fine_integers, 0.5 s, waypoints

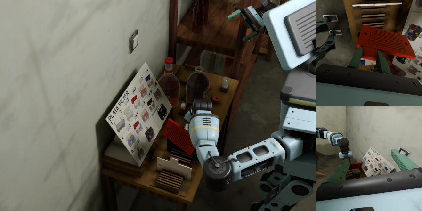R 393 -169 578, 47 88 -7, 81 -40 43, 110. L 422 206 246, 17 -16 -97, 96 -19 20, 35. Base. Camera 67 1290 1544, 31 -64 -71, -90 -44 0
39340,-16930,57752,-14652,-14042,-17946,11000,42188,20637,24552,22545,18328,400,3503,0,0,0

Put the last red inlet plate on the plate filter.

39312,-16946,57779,-14650,-14044,-17949,11000,41597,16479,22594,25923,13475,6705,2524,3,-3,0
